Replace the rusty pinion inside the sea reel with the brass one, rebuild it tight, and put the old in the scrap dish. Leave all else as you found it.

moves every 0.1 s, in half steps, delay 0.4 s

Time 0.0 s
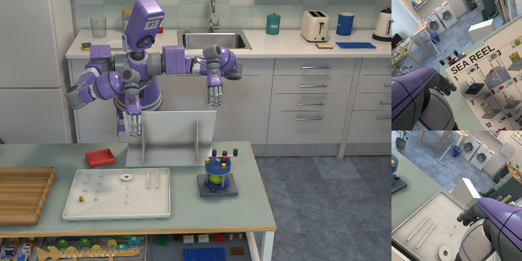C528 R440734706500600500516500401096t515488623i521606624m504606625r487607622e368716744 L523724761500600500484500599096t515512623i521394624m504394625r487393622e554716838

hold
Rm500498500
Ri498500500m500481499r500489501
Ri496500500m500456485r500458494
Ri495500500m502444462r502436467
Rm502457456r503448447
Ri498500500m502481468r502476456
Rm501495486r501496478
Rm500499493r500499493
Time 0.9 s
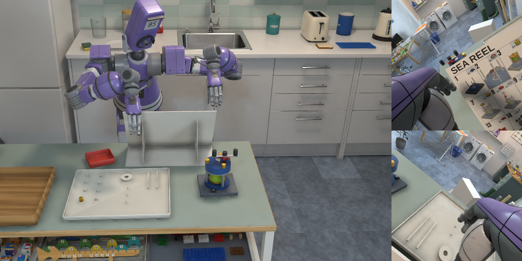C528 R440734706500600500516500401093t515488623i519606624m504586623r487592623e368716744 L523724761500600500484500599096t515512623i521394624m504394625r487393622e554716838

Ri499499500m500500495r500500495
R496486494t500506501i499494501 L503496504500498500500
R493466483500502500500t500511501i500489501e495460497 L507490508500494500500
R479446470500506500500t500512501i500486501e487446498 L515480514500486500500
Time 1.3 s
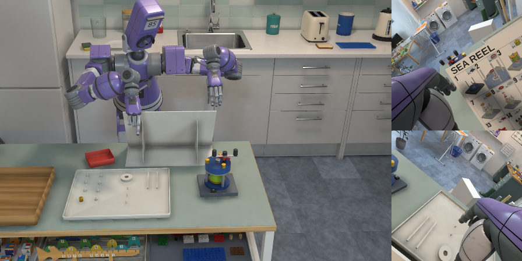C528 R440734706500600500516500401072t515488623i516605624m506543579r490540571e368716744 L523724761500600500484500599096t515512623i521394624m504394625r487393622e554716838

R461432458500508500500t500513500i500487500 L522470522500480500500
R438438453500506500500t500513500i500487500 L529462528500476500500
R418448454500506500500t500513500i500488500 L531456531500474500500
R409460459500508500500t500514500i500487500 L531458531500474500500
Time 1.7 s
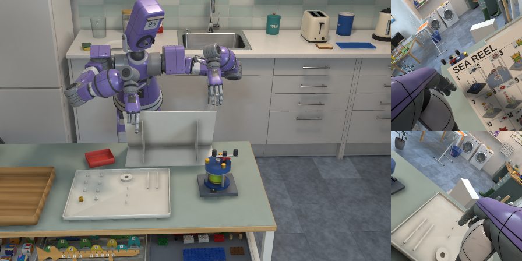C528 R439730703500600500515500401059t515496624i515596625m506544574r490540567e368713744 L524722763500600500481500598096t515512623i521394624m504394625r487393622e554716838

R408462460500508500500t500512500i500488500 L530460529500474500500
R420468464500506500500t500510500i500488500 L526466524501478498500
R438476471500504500500t500508500i500495500 L518476518501484498500
R463486484t500507500i500496500 L511486510
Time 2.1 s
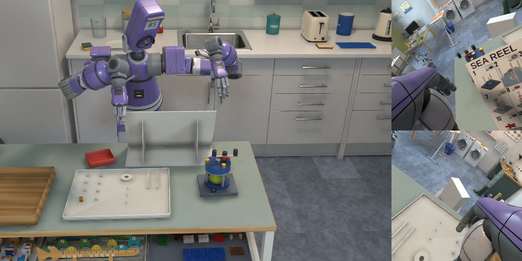C528 R426718694500600500510500400036t515511624i515580625m506544574r490540567e362704745 L530714768500600500465500594096t515512623i521394624m504394625r487393622e554714839

R487494494t501511498i502487497m500500499r500500498
Rt500501500i500498500m501500500r500500499
Rt500506499i500494499m500500499
R500500500t499497501i498506501m500500501r500500501
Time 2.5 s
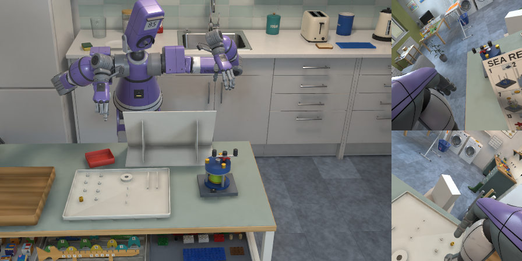C528 R410712687500600501506501400018t515523624i515569625m506544574r490540567e355701747 L535708773500600500452500588096t515512623i521394624m504394625r487393622e554710840

Ri499503501 B505499500
B518498500
Rt500499500 B531497500
L501504489502498501500 B537497500
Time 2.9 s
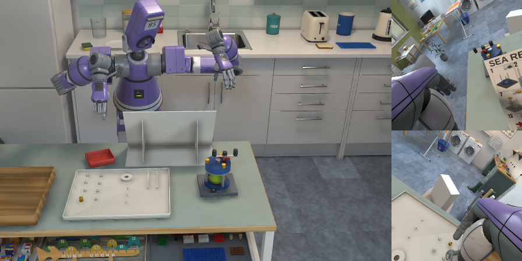C528 R410711687500600500506500400009t515529624i516563625m506544574r490540565e354701747 L535708773500600500452500588096t515512623i521394624m504394625r487393622e554710841

B531497500
L500498504500500500500
hold
L498496513
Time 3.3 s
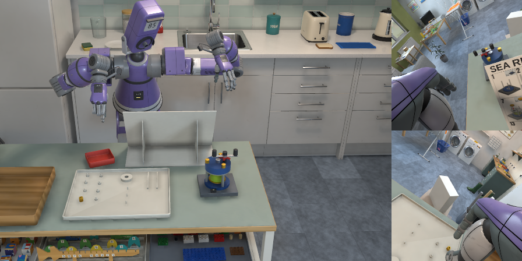C528 R410711679500600500506500400013t515527624i515566626m506544575r490540566e354701741 L535708765500600500452501588096t515512623i521394624m504394625r487393622e555710834

hold
hold
hold
hold
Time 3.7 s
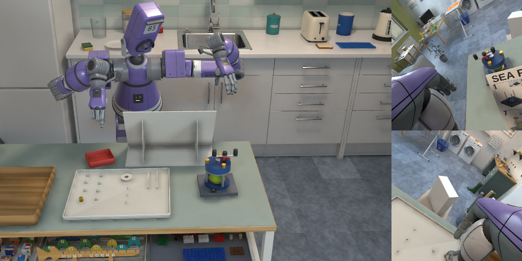C528 R410711673500600500506500400013t515527624i515566626m506544575r490540566e355701733 L536708759500600500451500587096t515512623i521394624m504394625r487393622e555710826

hold
hold
hold
hold
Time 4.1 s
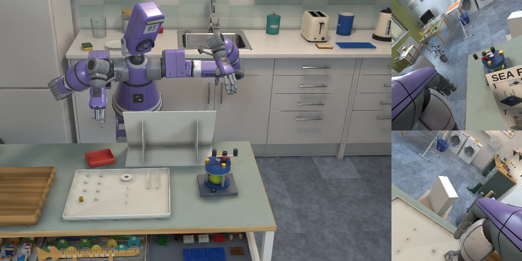C528 R410711673500600500506500400013t515527624i515566626m506544575r490540566e355701733 L536708759500600500451500587096t515512623i521394624m504394625r487393622e555710826

R504500502502500496500
R512504504503500490500
R521506504504502484500e495498502
R528508507507502477500e492496503
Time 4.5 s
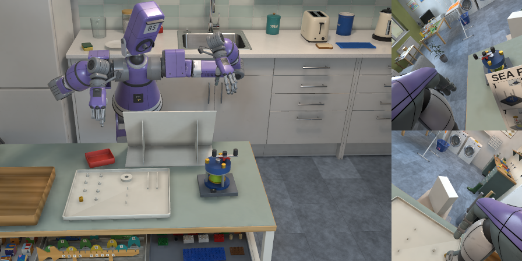C528 R410711673500600500506500400013t515527624i515566626m506544575r490540566e355701733 L536708759500600500451500587096t515512623i521394624m504394625r487393622e555710826

R535506511511504470500e488500505
R542504514514504462500e486500506
R549502518518506455500e483500507
R552500522524510447500e480504508
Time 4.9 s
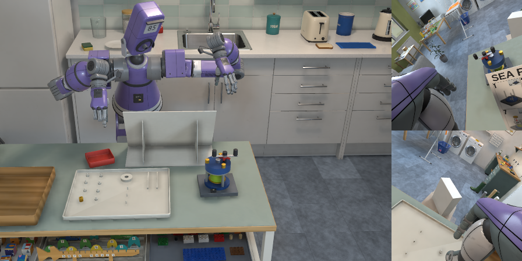C528 R413712673506600502506502400013t515527624i515566626m506544575r490540566e354701733 L536708759500600500451500587096t515512623i521394624m504394625r487393622e555710826

R556490526530514441500e480502508
R557482529539518437500e479504510
R557470529547520429500e477504511
R552458526555524427500e476502512
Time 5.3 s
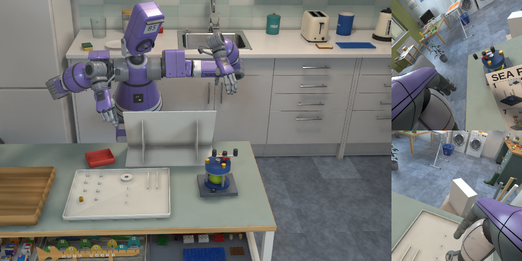C528 R424713677536592513504512401013t515527624i515566626m506544575r490540566e352701734 L536708759500600500451500587096t515512623i521394624m504394625r487393622e555710826

R545448522566528421500e477504511
R534432513573532421500e476502512
R521432499583534419500e476506512
R508420484590534418500e478500513
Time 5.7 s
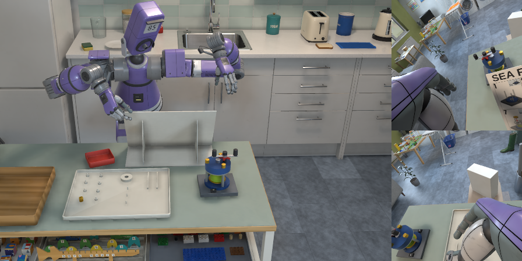C528 R438707684575559528503539408013t515527624i515566626m506544575r490540566e348701736 L536708759500600500451500587096t515512623i521394624m504394625r487393622e555710826

R494424468602536417500e481502511
R478432451607534417500e480502512
R461442436612534415500e480502512
R447458422614534416500e483500512
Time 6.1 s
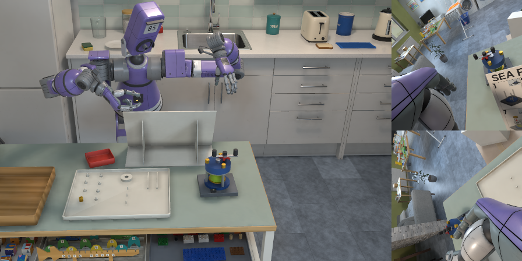C528 R445690685597493521519577439013t515527624i515566626m506544575r490540566e343702739 L536708759500600500451500587096t515512623i521394624m504394625r487393622e555710826

R438484413616532417500e487502509
R429506409616532417500e490500506
R422534410615534419500
R416552413614536416500
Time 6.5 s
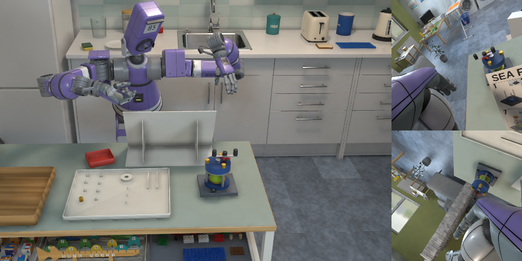C528 R440676674580444478555583488013t515527624i515566626m506544575r490540566e339701741 L536708759500600500451500587096t515512623i521394624m504394625r487393622e555710826

R418570423608540418500
R420586433605542421500
R424594446599546424500
R427600459594550429500
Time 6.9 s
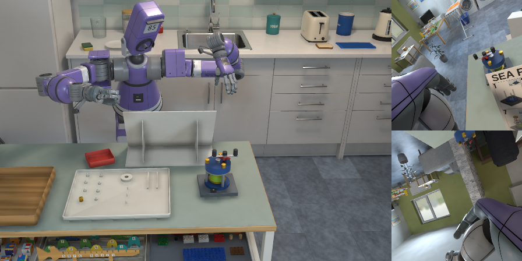C528 R422678651527462412595522520013t515527624i515566626m506544575r490540566e337701743 L536708759500600500451500587096t515512623i521394624m504394625r487393622e555710826

R437598478586552436500
R445594493581554442500
R454586506574554450500e516490490 Le500498500
R462578517570552454500e521482490
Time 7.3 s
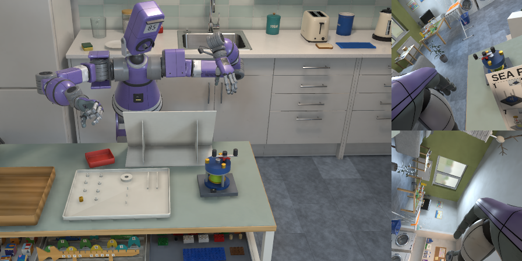C528 R405696638496520402594467489013t515527624i515566626m506544575r490540566e336699743 L536708759500600500451500587096t515512623i521394624m504394625r487393622e555710826

R472562524559548463500e518484491
R478554529554546469500e517486493
R486544533549542473500e517488493
R492532534542534479500e518484491
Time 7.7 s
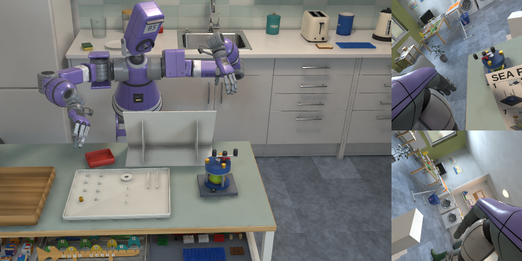C528 R393718637485575436560456434013t515527624i515566626m506544575r490540566e338698742 L536708759500600500451500587096t515512623i521394624m504394625r487393622e555710826

R495524531535528484500e514488494
R497518528528524489500e511492496
R498512521521518493500e508496497
R499508515514512494500e505494498
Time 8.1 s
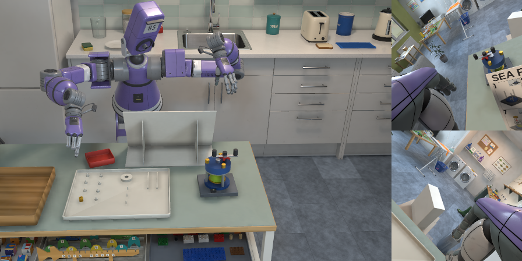C528 R388732645493597479521481404013t515527624i515566626m506544575r490540566e342695740 L536708759500600500451500587096t515512623i521394624m504394625r487393622e555710826

R499504506508506497500
hold
R500500500
hold
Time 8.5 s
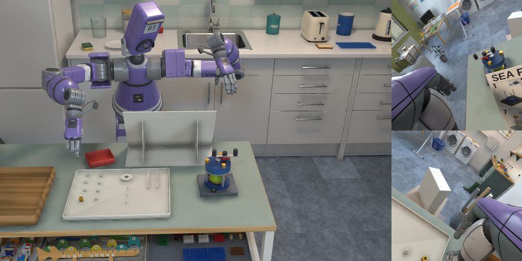C528 R388735651499600497506497400013t515527624i515566626m506544575r490540566e344694739 L536708759500600500451500587096t515512623i521394624m504394625r487393622e555710826

hold
R499518493t500499500i500501500
R500538487
R500562478
R501576471
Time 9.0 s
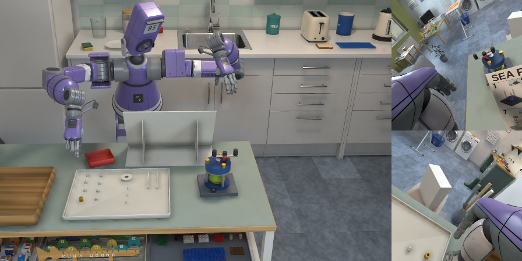C528 R388736652500600500504500400013t515527624i515566626m506544575r490540566e345693739 L536708759500600500451500587096t515512623i521394624m504394625r487393622e555710826

R501588471498498499500
R499592475e521538484
R498590481
R500584487
